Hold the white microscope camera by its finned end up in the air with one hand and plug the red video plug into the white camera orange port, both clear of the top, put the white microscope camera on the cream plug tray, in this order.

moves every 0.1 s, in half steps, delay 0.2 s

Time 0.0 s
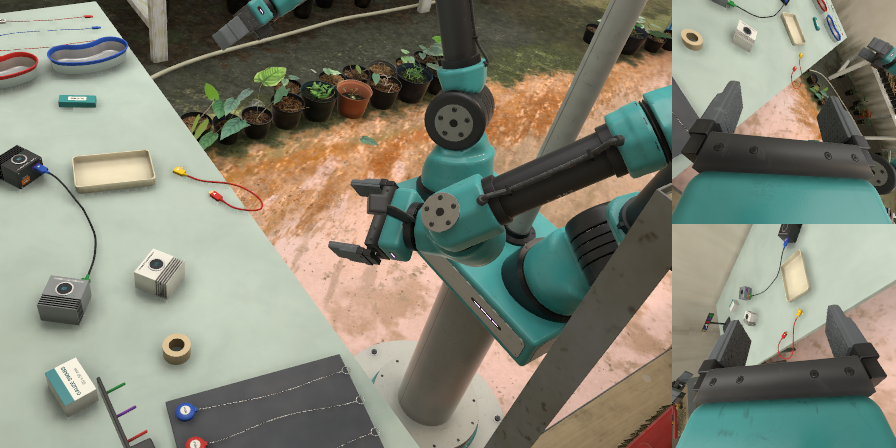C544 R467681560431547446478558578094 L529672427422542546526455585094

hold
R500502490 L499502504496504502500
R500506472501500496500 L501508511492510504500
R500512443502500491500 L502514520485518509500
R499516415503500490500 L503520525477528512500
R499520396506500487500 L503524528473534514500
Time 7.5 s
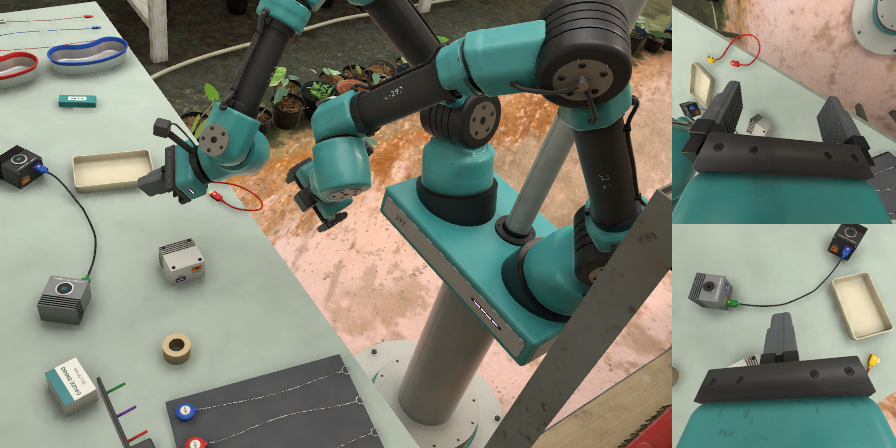C544 R444706469415553494482483597000 L519702467485584552563549440094

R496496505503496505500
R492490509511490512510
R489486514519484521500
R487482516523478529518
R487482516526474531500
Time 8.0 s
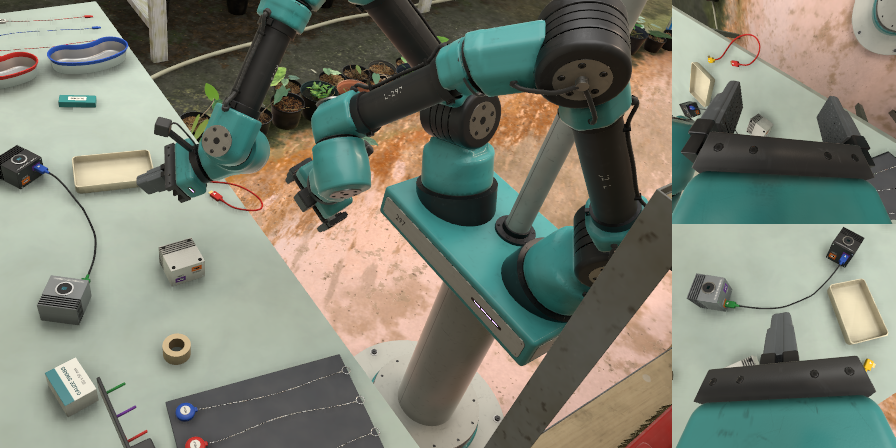C544 R444706469414551493480481596000 L519702467485584552563549440094

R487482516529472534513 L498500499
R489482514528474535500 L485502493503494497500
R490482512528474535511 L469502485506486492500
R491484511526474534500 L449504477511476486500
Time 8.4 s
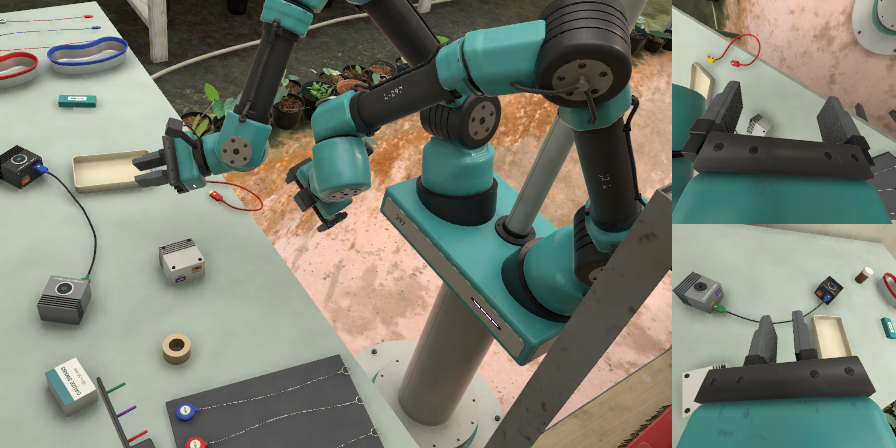C544 R441701473407531483470455584027 L519702467485584552563549440094

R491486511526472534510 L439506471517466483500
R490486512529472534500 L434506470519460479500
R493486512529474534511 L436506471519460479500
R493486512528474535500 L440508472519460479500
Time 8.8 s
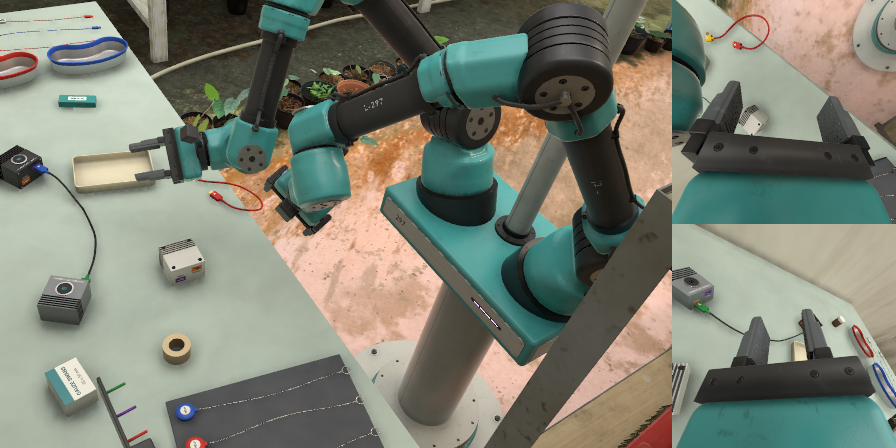C544 R438698476406512468469431566046 L509703463484581556577546456094

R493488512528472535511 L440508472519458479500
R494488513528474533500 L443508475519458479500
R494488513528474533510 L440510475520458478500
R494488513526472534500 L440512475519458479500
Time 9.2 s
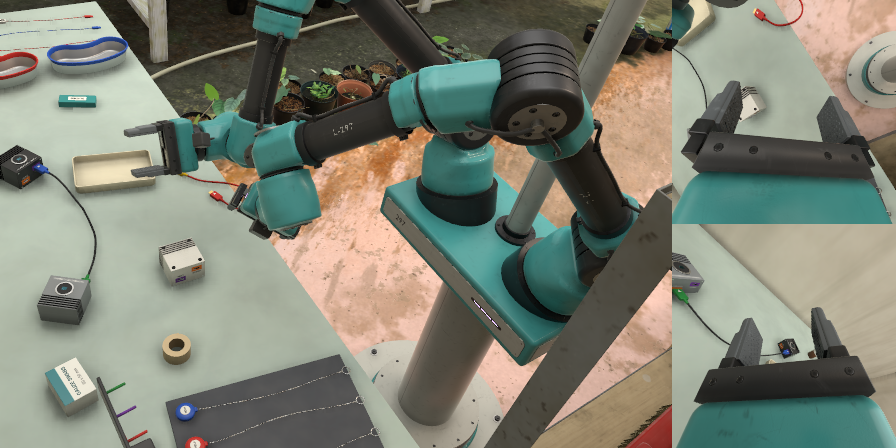C544 R437695478413497451479412543066 L496705457478576562592536488094

R495490516528472535510 L439516477519458479500
R493492518529472534500 L436520477519458479500
R493492518528474533509 L434528477519460479500
R495494519526476531500 L435536481518464481500
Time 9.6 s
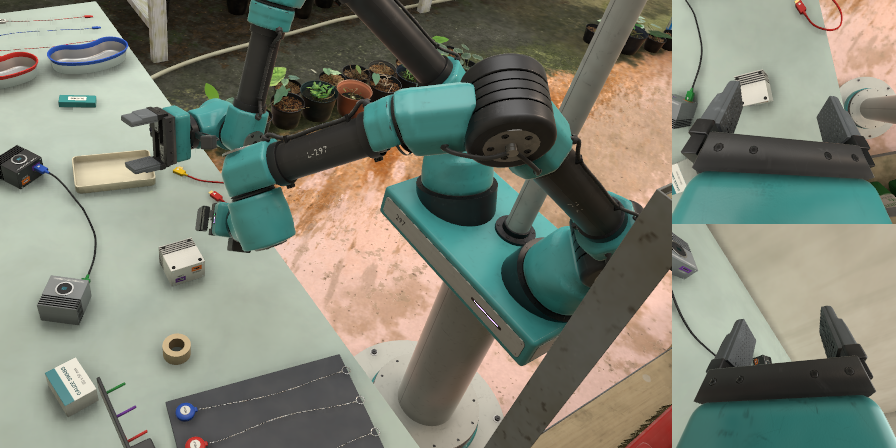C544 R436692481427488433496402521085 L483707451470571564595519523094

R495494519523478526500 L445540489514470486500
R495496516516484518500 L460538499508482493500
R496498512510490513500 L479532504
R498500506505494507500 L493518502500500500500
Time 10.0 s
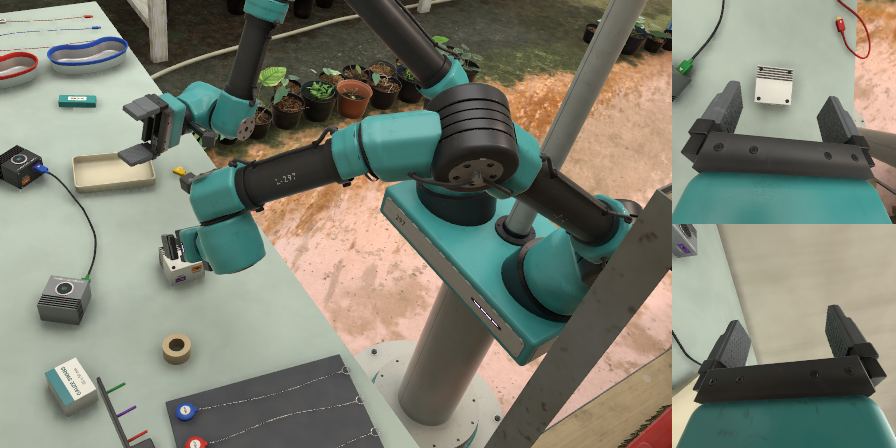C544 R435691484441488420515401504094 L470714448464568564588503547094

hold
hold
hold
hold
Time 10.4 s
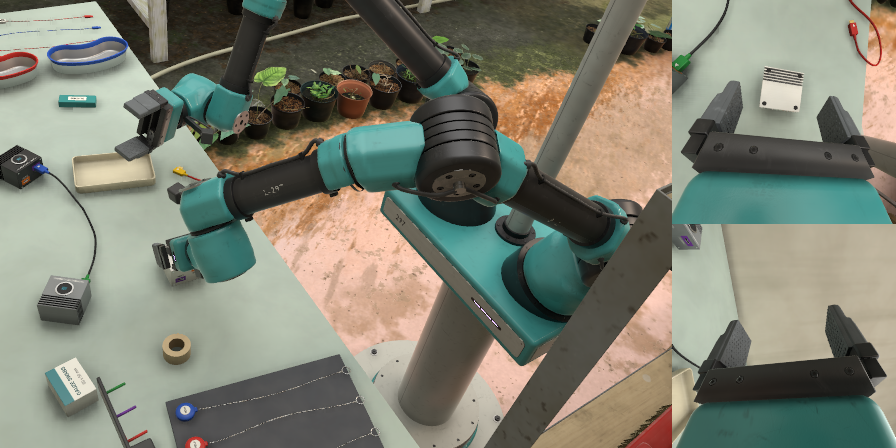C544 R434691486448489415523403499094 L466719448462567564586500551094

L497512503
L497526507
L496542512
L494554513500500500492
L493558512
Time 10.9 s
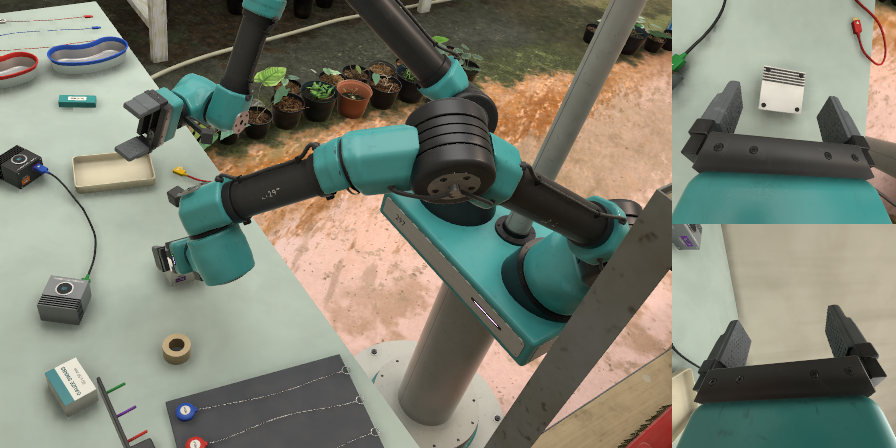C544 R434691486448489415523403499094 L466723449462567564586500551094

L494552508499500502487
L496540505
L499524502500498500500
L500510500
